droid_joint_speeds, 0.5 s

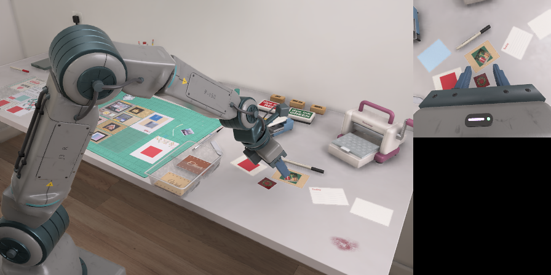R joints 74 22 41 110 -35 22 -155, 503 -373 49, 46 -35 -82, -58 -81 2, 48. Torso joints 160. Camera -273 -547 602, 77 37 -52, 44 -90 1

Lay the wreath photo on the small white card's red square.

[0.67, 0.30, 0.75, 0.11, -0.18, 0.08, -0.47, 0.56, -0.001]
